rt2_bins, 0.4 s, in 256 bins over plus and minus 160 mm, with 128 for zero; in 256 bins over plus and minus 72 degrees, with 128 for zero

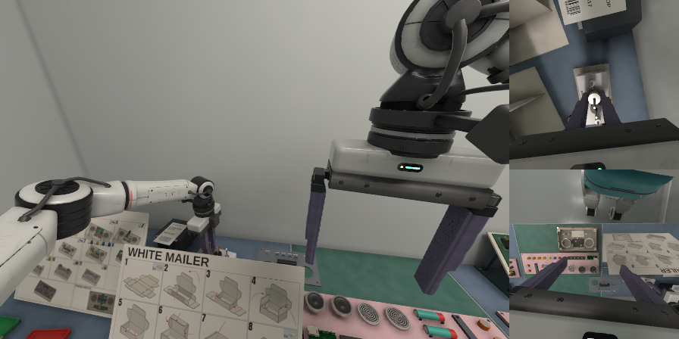R 367 -63 1179, 0 0 -100, 0 100 0, 128. L 572 330 872, 0 0 -100, 100 -2 0, 28. Base. Camera 159 28 1390, 88 28 -38, 30 -95 0

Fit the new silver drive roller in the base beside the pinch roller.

0 128 128 128 128 128 128 0 128 128 122 128 128 128 170 128 128 128
